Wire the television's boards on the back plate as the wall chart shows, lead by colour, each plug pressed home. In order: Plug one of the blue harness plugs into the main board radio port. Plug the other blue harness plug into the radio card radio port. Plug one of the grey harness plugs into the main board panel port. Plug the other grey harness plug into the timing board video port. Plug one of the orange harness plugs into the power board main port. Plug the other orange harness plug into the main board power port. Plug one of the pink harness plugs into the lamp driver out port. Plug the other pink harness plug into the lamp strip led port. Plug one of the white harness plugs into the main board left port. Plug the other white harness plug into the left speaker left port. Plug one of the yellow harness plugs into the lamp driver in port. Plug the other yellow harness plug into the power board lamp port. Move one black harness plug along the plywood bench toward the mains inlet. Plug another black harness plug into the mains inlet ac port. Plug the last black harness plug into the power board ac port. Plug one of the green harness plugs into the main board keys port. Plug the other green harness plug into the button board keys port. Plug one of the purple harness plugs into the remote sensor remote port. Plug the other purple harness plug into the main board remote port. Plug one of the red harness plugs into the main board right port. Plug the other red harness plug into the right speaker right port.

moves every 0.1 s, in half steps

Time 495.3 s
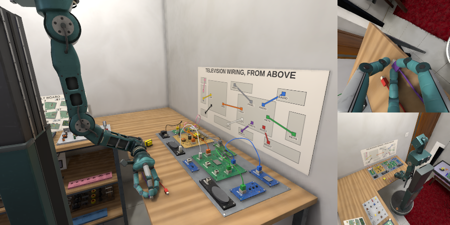C516 R477616391528563427477578559016t500481657i513508652m487507651e412554410

Rt500512495
hold
hold
hold
hold
R505488498
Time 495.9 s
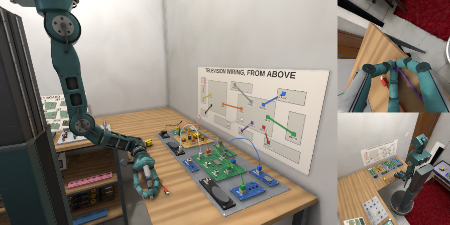C516 R477616391528563427477578558008t500494652i513508652m487507651e412554410

R506470500
R505450504
R505434508
R506412513
R506396517
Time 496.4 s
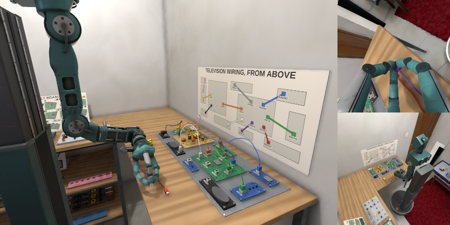C516 R478602394528563428477578559008t500494652i513508652m487507651e407554407

R504388518499500502500
R502384518497500503500
R498384516494502504500
R498384516494502504500
R498384518495504502500
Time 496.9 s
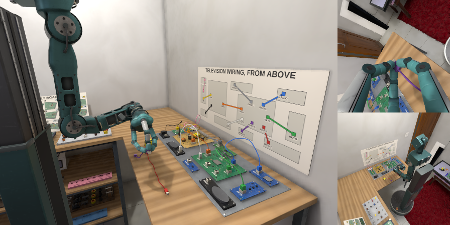C516 R477571400527562426476578557008t500494652i513508652m487507651e406554406

R498384518493508502500
R499384519494512500500
R502384518496514499500
R505388510501514498500
R511394500504514499500
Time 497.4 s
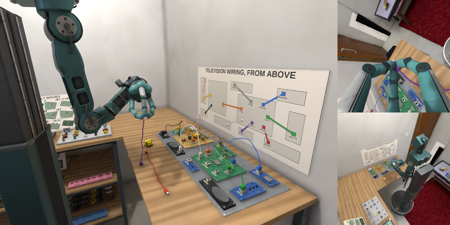C516 R476541406520560423481580557008t500494652i513508652m487507651e418554416

R520408486504512501500
R530424475503508503500
R542438460
R551446448
R555458437498500499500
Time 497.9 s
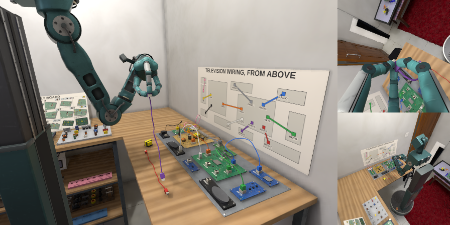C516 R484521400515563424484578561008t500494652i513508652m487507651e437549425

R555472431
R553490430
R552508434502498501500
R551530438508498501500
R547548441512500502500
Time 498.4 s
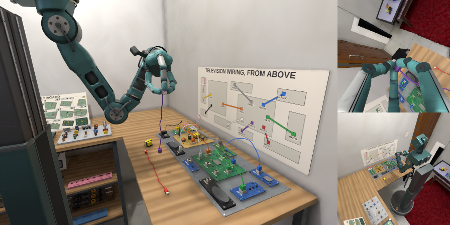C516 R497519384515565425483576563008t500494652i513508652m487507651e445547419

R545564446516500502500
R541574458518498502500
R535584474525496503500
R528590489529496502500
R519596507535498502500
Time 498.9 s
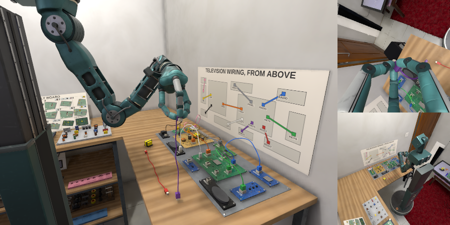C516 R506538376514578439481562576008t500494652i513508652m487507651e445547413

R510602525539500504500
R503602544544502508500
R498600557546502508500
R498594570546500508500
R497588578546496508500
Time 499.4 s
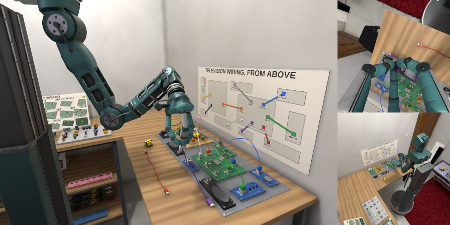C516 R509565388508596472479529593008t500494652i513508652m487507651e442549412

R500578587546492508500
R504570595547488506500
R506562600547488506500
R510558602548486509500
R514558601550486514500
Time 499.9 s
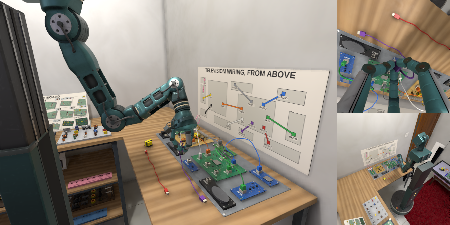C516 R512584413500599513469488594008t500494652i513508652m487507651e441549413

R519560599551484517500
R528564591553486517500
R537566580551488517500
R534558557545496512500
R527546536533500508500
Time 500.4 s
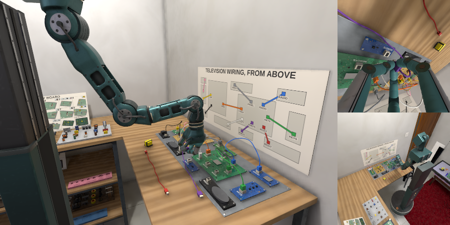C516 R519600437481583552465445576008t500494652i513508652m487507651e453543413

R514540514518502502500
R504534499507502498500
R496532494
R495526496
hold
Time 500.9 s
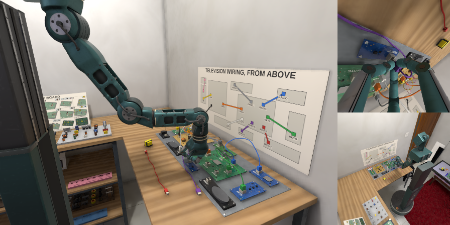C516 R521610439479578559468437571008t500494652i513508652m487507651e456541412

R503496499
hold
hold
R509482499496500492500
R510478502493502491500
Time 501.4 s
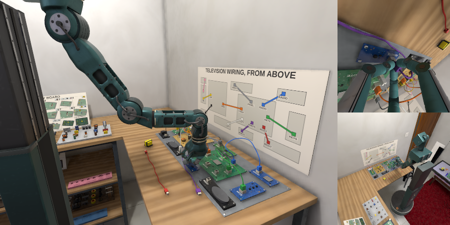C516 R520611439479578558468438572008t500494652i513508652m487507651e456542413

R512476502493502491500
R510478502495500492500
R508480501496500492500
hold
R505488498
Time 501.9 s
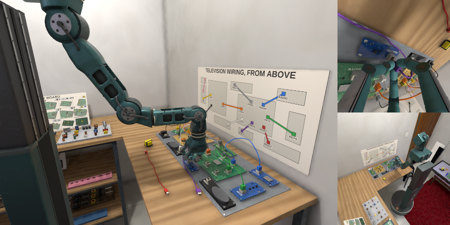C516 R521609440481582554467443575008t500494652i513508652m487507651e455542414

hold
hold
R504492499
R503496499501504496500
R503496499
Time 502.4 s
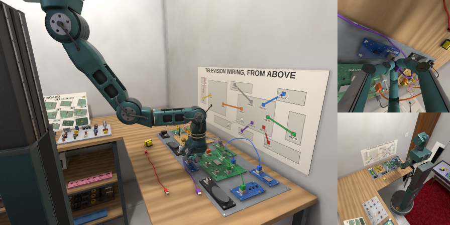C516 R521609440482582555468442575008t500494652i513508652m487507651e455542414

R503496499
R503496499502502494500
R503496499
R503496497
R505496498
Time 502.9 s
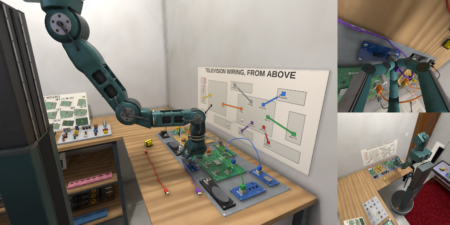C516 R521611440483581556469442575008t500494652i513508652m487507651e454543414

hold
hold
hold
R504494499
R504498501498500495500
R504500501496500494500
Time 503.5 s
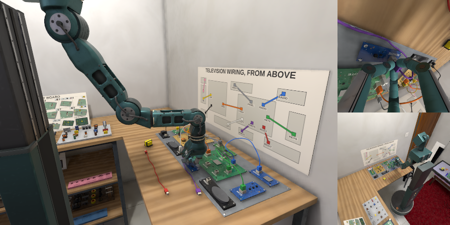C516 R521612440483582555469442575008t500494651i513508651m487507651e454542414

R504504501494500493500
R503506503
R503506503496500494500t500502499
R503506503496498494500t500502499
R503506503t500501499
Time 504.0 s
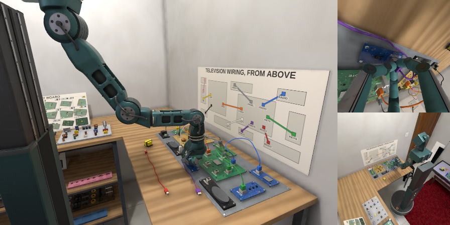C516 R521613440484584552468445577005t500498649i513508651m487507651e455542415

R503506503498500495500
Rt500499500
Rt500498501
hold
hold
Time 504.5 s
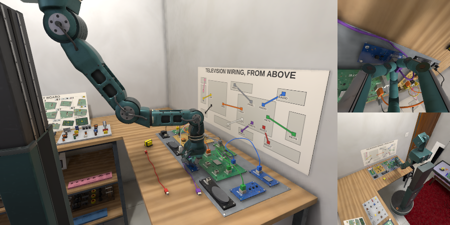C516 R521613440485584552467446578005t500497649i513508651m487507651e455542415

R504500501t500499501i477487485m523487485
R503496499t500501500i495497498m504497498
R503494497501500498500t500500499i499500500m499500500
R501492496t500499500i500500499m499501500
R501490498t500497500i500500499m499501499
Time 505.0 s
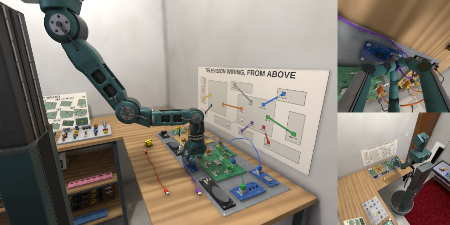C516 R521612440485584552466446577010t500496649i517510653m486508652e455542414

R499488497t500497500i500500499m498501499
R498484495t500487501i504503499m493504500
R499478491501500498500t500485502i506504499m493504501
R499466485t500487503i507504500m495503501
R497456478t500493502i503502501m499500501
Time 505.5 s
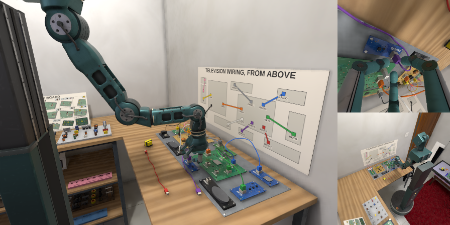C516 R523606438486584552466446577031t500480651i523514652m479512652e454543414

R500442472t500496502i499499501
R503432469i496498501
R505430470i497498500
R507438470499500497500
R505442470493500495500
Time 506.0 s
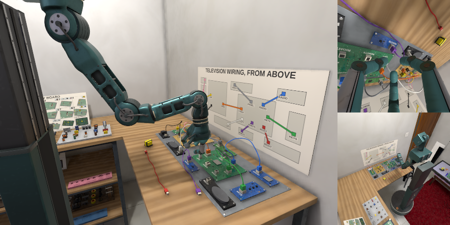C516 R524591430487585551466447578030t500477653i521512653m480512652e454543411

R501444468483500494500
R495456462466500490500
R491470456450502484500
R487482453441502481500
R486492450437502479500
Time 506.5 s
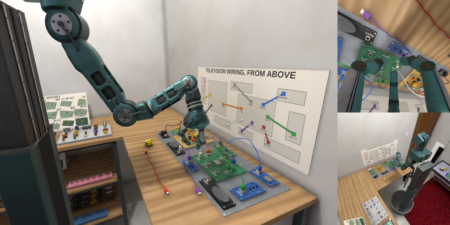C516 R523582419499599516463485592030t500477653i521512653m480512652e451544415

R487498448435502479500
R486500446435502479500
R486502446436500477500
R488504446440500478500
R489504454447500481500
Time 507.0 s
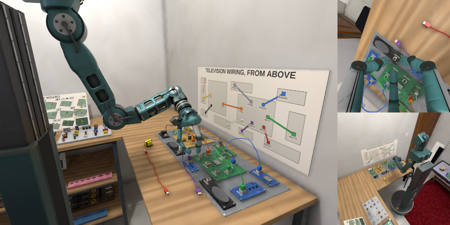C516 R521581404519591462467542584030t500477653i521512653m480512652e439549419

R491502461457500484500
R492504469468500488500
R494504475477500492500
R497504484489500496500
R499502491496500499500
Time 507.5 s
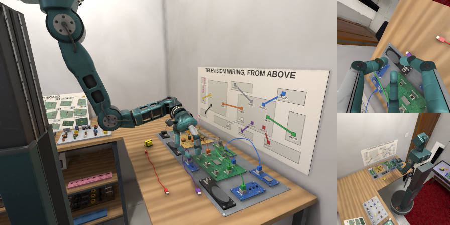C516 R520581399526578443471562573030t500477653i521512653m480512652e434551418

R500502494
hold
R501504492
hold
R503508492
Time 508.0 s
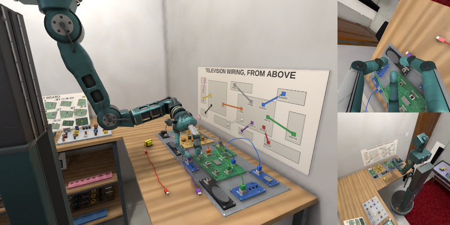C516 R520581399526578443471562573030t500477653i521512653m480512652e435550418

R503518492e526504516
R503534492e524522517
R503550492e522534516
R503556492e519536518
R503554491e517536517
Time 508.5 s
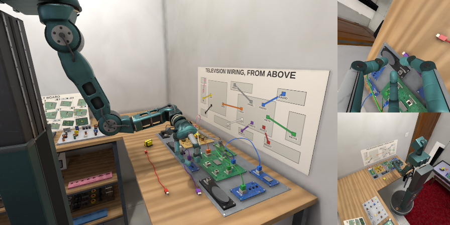C516 R520591399526578443471562573030t500477653i521512653m480512652e437557418

R503548491e515536518
R505546493e513536517
R503546492e510538519
R503546492e508540518
R503546492e506540517
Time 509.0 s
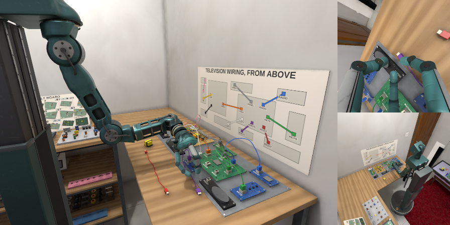C516 R520602399526578443471562573030t500477653i521512653m480512652e438568418

R502538494e506540519
R501524496e506528519
hold
hold
hold
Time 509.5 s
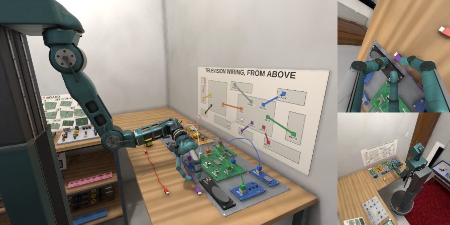C516 R520606398526579444471562573030t500477653i521512653m480512652e438574418

hold
R499502497
R499510491502504501500
R501518485503506503500
R504528478505508504500
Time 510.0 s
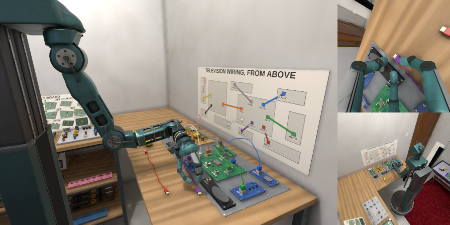C516 R521608396523580444472560575030t500477653i521512653m480512652e438574418

R507532475507510505500
R504530476505508504500
R503526480503504503500
R501520485
R500514489500500500500
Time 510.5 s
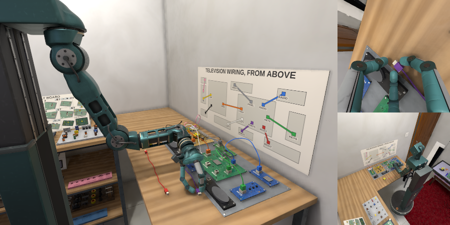C516 R523615392518582446474557578030t500477653i521512653m480512652e442573417

R491510495492498497500
R484506498485496495500
R475506499479494492500
R470508500477492492500
R474506501477490492500
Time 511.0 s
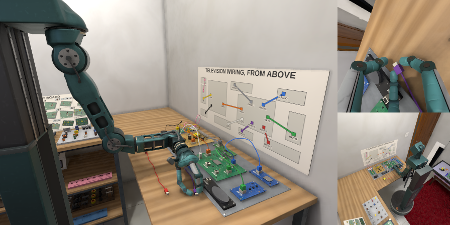C516 R520616391526572435474569567029t500477653i520511652m480511652e436575418

R478502503477490492500
R485502505481496493500
R495502509485504495500
R500502506491504497500
hold
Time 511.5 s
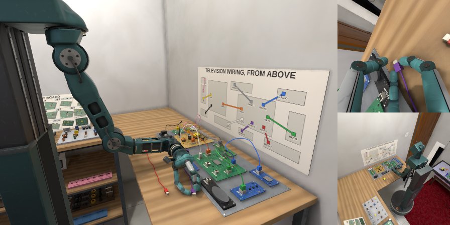C516 R518616393530561426477579556029t500477653i520512652m480511652e435575419

hold
hold
R498500493502504501500
R500502494502506501500
R502502494502506501500
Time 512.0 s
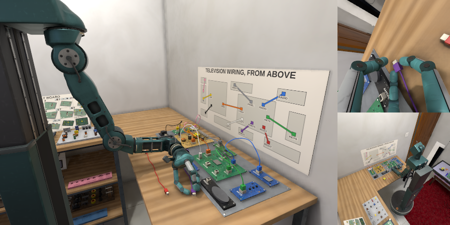C516 R517616393528561426478579557029t500477653i520512652m480511652e436575420

R500504494502504501500
hold
hold
hold
Rt500503500i498499500m502499500
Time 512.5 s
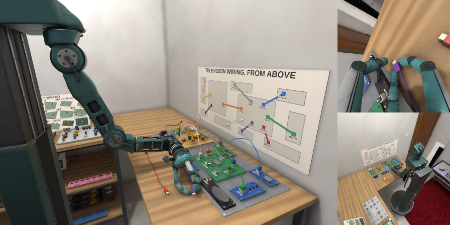C516 R517616393527562426479579558029t500477653i520512652m480511652e438574420

Rt500506500i496498500m504498500
hold
Rt500506500i496498500m504498500
Rt500506500i496498500m504498500
R502502494t500506500i496497500m504497500
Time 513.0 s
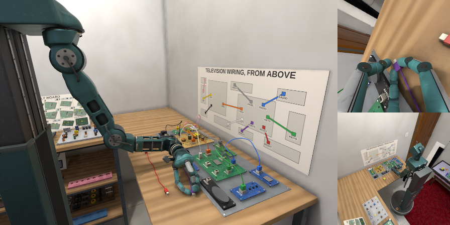C516 R517616393527562426479579558017t500487653i516509653m484509653e439574420

Rt500506500i500500499m500500499
Rt500506499i500500499m500500499
Rt500506499
Rt500503498i495497498m505497498
Rt500510494i483490491m517490491
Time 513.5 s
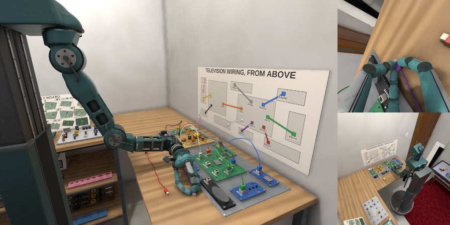C516 R518616392527562426479579558011t500495651i515509652m485509652e440574420

Rt500518487i472484481m528484481
Rt500522483i466480472m534480472
Rt500515489i466480472
Rt500512491i466480471
Rt500511492m534481471
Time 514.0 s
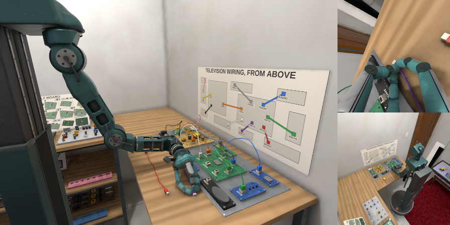C516 R518616392526562426479579558007t500504645i513508652m487508651e440574420

Rt500510493m534481471
Ri465481471m534481471
Ri465481471m535481471
Rt500492505
Rt500486508
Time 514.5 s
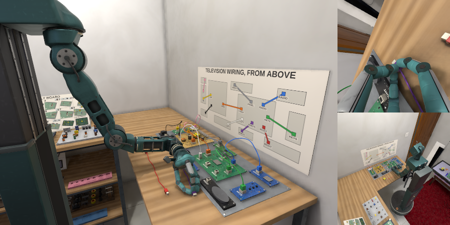C516 R518616392526562426479579558005t500502646i513508652m487508651e439574420

Rt500481510
Rt500483508
Rt500499500
Rt500509496
hold
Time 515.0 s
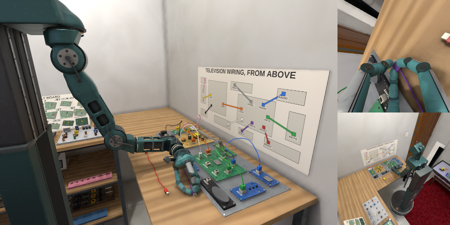C516 R518616392526562426479579558009t500492652i513508652m487507651e439574420

hold
hold
hold
R497492497
R498482495502500501500
